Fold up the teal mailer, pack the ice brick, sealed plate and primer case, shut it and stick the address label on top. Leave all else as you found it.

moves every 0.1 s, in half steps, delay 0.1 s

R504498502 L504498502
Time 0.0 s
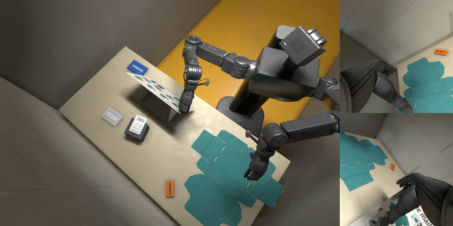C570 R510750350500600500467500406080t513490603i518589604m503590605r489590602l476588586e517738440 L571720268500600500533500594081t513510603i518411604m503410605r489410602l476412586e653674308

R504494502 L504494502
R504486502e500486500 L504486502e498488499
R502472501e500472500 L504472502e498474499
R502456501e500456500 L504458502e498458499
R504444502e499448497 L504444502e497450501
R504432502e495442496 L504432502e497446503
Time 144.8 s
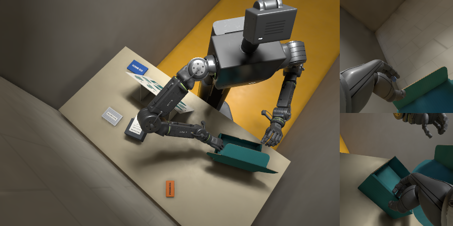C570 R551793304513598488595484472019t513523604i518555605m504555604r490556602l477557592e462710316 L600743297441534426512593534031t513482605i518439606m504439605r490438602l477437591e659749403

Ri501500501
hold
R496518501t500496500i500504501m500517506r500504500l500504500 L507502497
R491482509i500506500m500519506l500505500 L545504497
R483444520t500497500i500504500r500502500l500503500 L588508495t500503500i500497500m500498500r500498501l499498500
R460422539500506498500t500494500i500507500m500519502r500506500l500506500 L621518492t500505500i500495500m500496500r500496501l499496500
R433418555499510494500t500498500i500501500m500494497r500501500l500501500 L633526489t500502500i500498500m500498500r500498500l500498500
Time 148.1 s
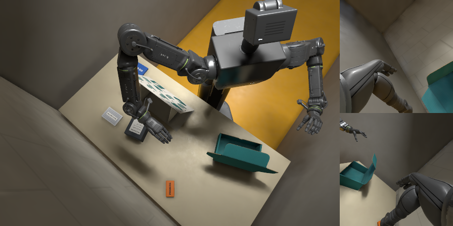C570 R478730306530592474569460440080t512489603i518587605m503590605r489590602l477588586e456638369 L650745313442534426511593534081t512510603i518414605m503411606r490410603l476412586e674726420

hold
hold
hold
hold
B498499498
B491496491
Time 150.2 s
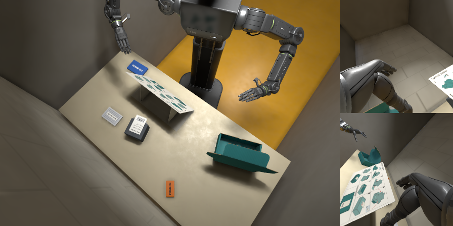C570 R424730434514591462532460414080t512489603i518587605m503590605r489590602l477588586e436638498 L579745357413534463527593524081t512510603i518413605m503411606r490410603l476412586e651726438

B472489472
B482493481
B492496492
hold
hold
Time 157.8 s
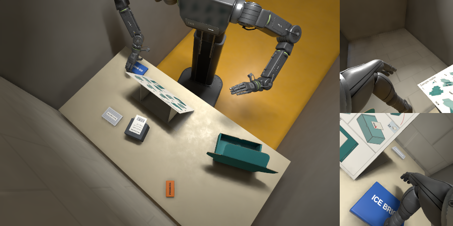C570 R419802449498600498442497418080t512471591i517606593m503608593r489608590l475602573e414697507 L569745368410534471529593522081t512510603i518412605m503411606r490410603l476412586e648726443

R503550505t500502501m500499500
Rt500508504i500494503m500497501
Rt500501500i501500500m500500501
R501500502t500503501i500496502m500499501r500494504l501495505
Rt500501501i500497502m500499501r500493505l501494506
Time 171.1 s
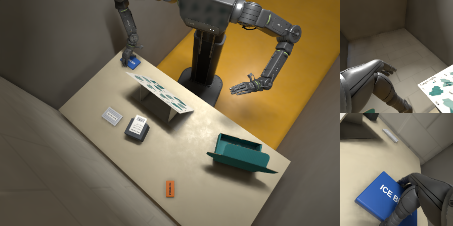C570 R404813468498600498435497424080t513483599i517588605m503590605r489585603l477585588e415699509 L569745368410534471529593522081t512510603i518412605m503411606r490410603l476412586e648725443

hold
Rt499507502i500496501m500498500r500499500
R500502500500500500500t499507502i500494502
hold
Rt499509502i500492502r500497501
Rt499510502m500498500
Rt498511502i500491502m500497500
hold
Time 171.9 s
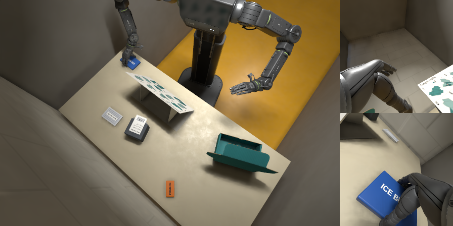C570 R404813468498600498435497424080t514487602i517588604m503586605r489586602l477580590e415699509 L569745368410534471529593522081t512510603i518412605m503411606r490410603l476412586e648725443

Rt498512503i500490503m500496501r501495501
hold
Rt498514503i500489503m500495501
Rt498517503i500488503
hold
Rt498519503i500487503m500495500
hold
Rt498520503i500485503m500493500r500494501
Rt498522503
hold
Rt498524503i500484503m500492501r500493501
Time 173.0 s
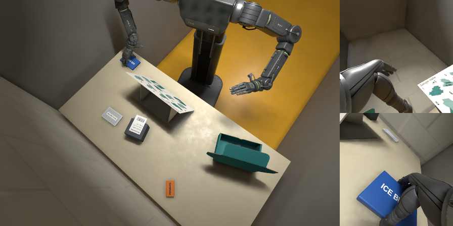C570 R404813468499600499435498424080t513488602i517587605m503586605r489586602l477580590e415699509 L569745368410534471528593522081t512510603i518412605m503411606r490410603l476412586e648725443

Rt498525503
Rt498526503i500483504m501491501
Rt498528503r501492501
Ri500481504m501490501
Rt498530503
Rt498532502i499479503
hold
Rt499534502i499479503m500489500r500491502
Rt499535501i500478503m500487500r500490502
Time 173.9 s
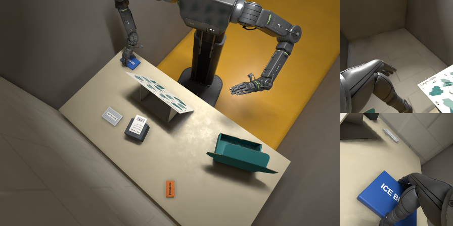C570 R404812468499600499435499424080t513488603i517588604m504587606r490587602l477580590e415699509 L569745368410534471528593522081t512510603i518412605m503411606r490410603l476412586e648725443

hold
Rt498536501i500476504m500486501
Rt498537501m500485501r501489502
hold
Rt498539500i500474503
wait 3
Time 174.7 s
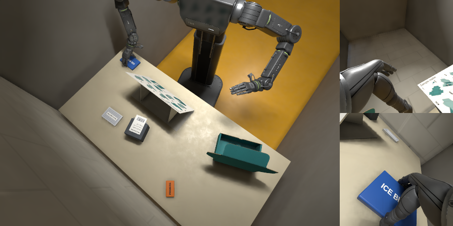C570 R404812468499600499435499424080t513489603i517588604m503587606r490587603l477580590e415699509 L569745368410534471528593522081t512510603i518412605m503411606r490410603l476412586e648725443

hold
hold
hold
hold
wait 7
Rt497539500m501484500
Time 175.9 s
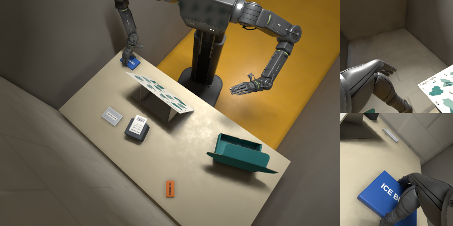C570 R404812468499600499435498424080t513489603i517588604m503587606r490587603l477580590e415699509 L569745368410534471528593522081t512510603i518412605m503411606r490410603l476412586e648725443

hold
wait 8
Rt497538500r501488502
hold
hold
hold
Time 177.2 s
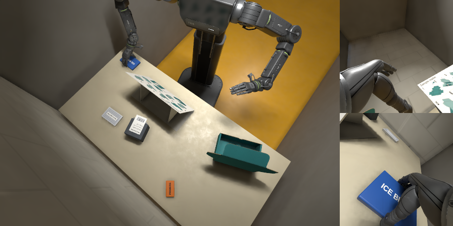C570 R404812468499600499435498424080t513489603i518587604m504587606r490587603l477580590e415699509 L569745368410534471528593522081t512510603i518412605m503411606r490410603l476412586e648725443

hold
Rt498537501
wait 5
Ri499476504
hold
hold
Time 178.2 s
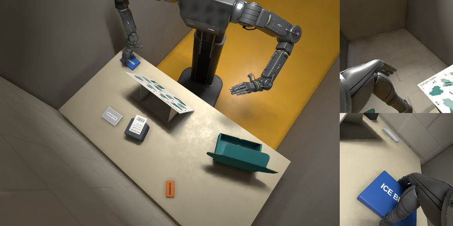C570 R404812468499600499435499424080t513488602i517588604m504586606r490586603l477580590e415699509 L569745368410534471528593522081t512510603i518412605m503411606r490410603l476412586e648725443

hold
hold
hold
hold
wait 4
Rt498536502i500476504m500485501
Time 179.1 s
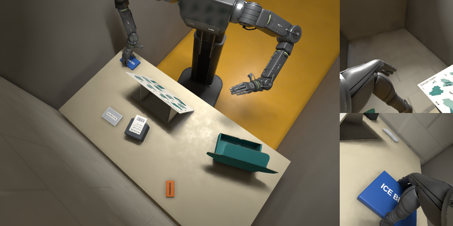C570 R404812468499600499435498424080t513488603i517588604m504586606r490586603l477580590e415699509 L569745368410534471528593522081t512510603i518412605m503411606r490410603l476412586e648725443

hold
R500480500
R498436501
R500392500496492502500
R505366502490478502500
R525376492484466503500
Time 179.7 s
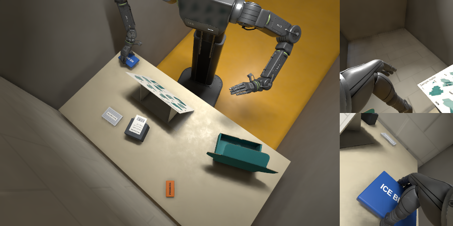C570 R404802468498600498437497423080t513488602i518588605m504586606r490586603l477580590e417692515 L569745368411534471529593522081t512510603i518412605m503411606r490410603l476412586e648725443

R554406479482460504500
R585442460479458503500
R607470447481458502500
R620486441481458502500
R625494441481460502500
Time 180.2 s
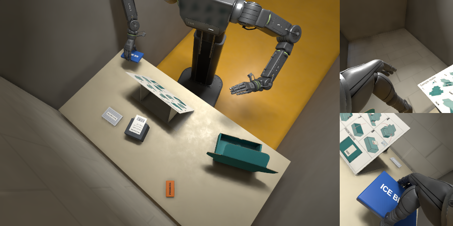C570 R418786461498599485461485409080t513488602i518588605m504586606r490586603l477580590e422682526 L569745368410534471529593522081t512510603i518412605m503411606r490410603l476412586e648725443

R626496440481460502500
R627498442481460502500
R626496440481458502500
R626496440482458504500t499536501r500488502
R626496440482460504500
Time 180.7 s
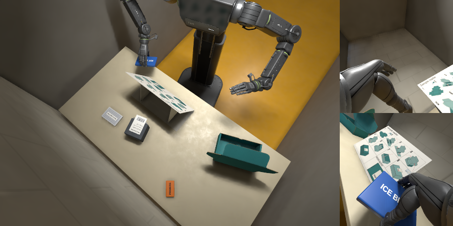C570 R442785449501596473486473405080t513488602i518588605m504586606r490586603l477580590e418689519 L569745368411534471529593522081t512510603i518412605m503411606r490410603l476412586e648725443

R625496441484460503500
R625496441483460501500
R625496441483460501500
R603496451486466502500
R564496472
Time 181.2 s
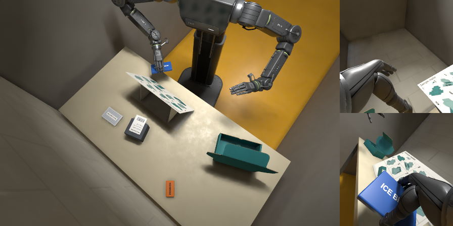C570 R471785434509592461518460410080t514489603i517588604m503586606r489586603l477580590e415703504 L569745368411534471529593522081t512510603i518412605m503411606r490410603l476412586e648725443

R526498490496490500500
R507498501
hold
hold
hold
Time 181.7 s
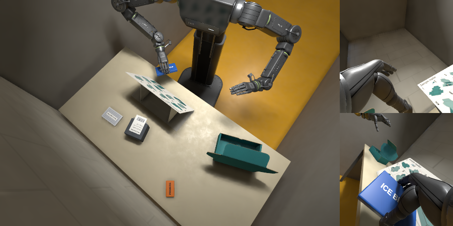C570 R476785432511591459524458413080t514489603i517588604m503586606r489586603l477580590e415708499 L569745368410534471529593522081t512510603i518412605m503411606r490410603l476412586e648725443

B501502501
Rt496535501m501484500 B504508504
B509518508
B515528512
B520537517
B524546521
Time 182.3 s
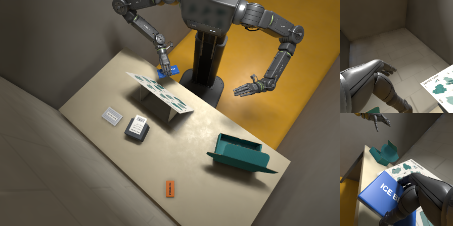C570 R479785428512590459525457413080t514488603i517588604m504586606r489586603l477580590e419708491 L573745365411534470529593522081t512510603i518412605m503411606r490410603l476412586e654725439

B527553523
B529558525
B531561527
Rt495536501r501489502 B531562528
B531562528
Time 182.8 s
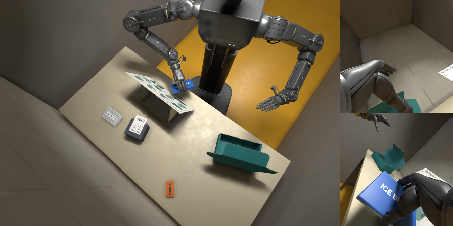C570 R503785399515591460532458415080t514488603i517588604m504586606r489586603l477580590e438708457 L601745344414534463526593525081t512510603i518412605m503411606r490410603l476412586e676725425

B530560527
B529556525
B526550522
B522543519
B517534516
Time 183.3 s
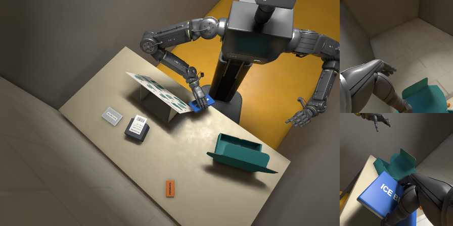C570 R535785367519591462541458419080t511488603i518588605m504586606r490587603l477580590e461708421 L639746322418534454523593528081t512510603i518412605m503411606r490410603l476412586e702725412

Rt499535501m500484500 B513525511
B508515507
hold
hold
hold
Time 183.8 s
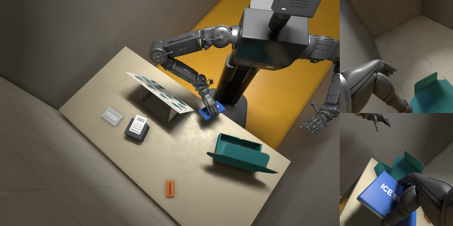C570 R548785357520591463544458420080t512489603i518588604m504586606r490586603l477580590e471708408 L653746316420534451522593528081t512510603i518412605m503411606r490410603l476412586e712725408

hold
Rt499535501
hold
hold
hold
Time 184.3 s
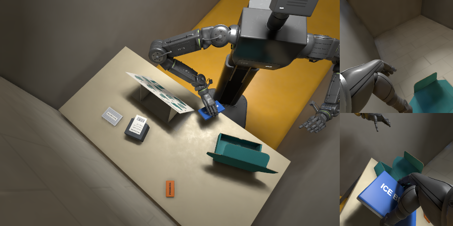C570 R547785357520591463544458421080t513489603i518588604m504586606r490586603l477580590e471708408 L652745316420534451523593528081t512510603i518412605m503411606r490410603l476412586e712725407

hold
hold
hold
hold
hold
